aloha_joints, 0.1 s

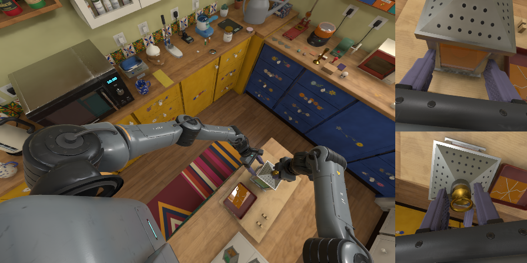R joints 69 0 -85 32 -74 -15 -9, 589 -74 201, 0 0 -100, -79 -61 0, 39. L joints 48 9 -82 33 -29 26 -151, 574 -7 103, 19 -77 -61, -97 -24 0, 74. Torso joints 786. Base. Camera 195 50 957, 25 35 -90, 81 -58 0
[0.837, 0.158, -1.431, 0.571, -0.510, 0.459, -2.636, 0.79, 1.200, 0.001, -1.482, 0.558, -1.296, -0.259, -0.152, 0.41, 0.786, 0.000, 0.000, 0.000]

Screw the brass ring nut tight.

[0.837, 0.157, -1.431, 0.569, -0.510, 0.460, -2.636, 0.79, 1.247, -0.004, -1.659, 0.592, -1.258, -0.104, -0.490, 0.00, 0.786, 0.000, 0.000, 0.000]
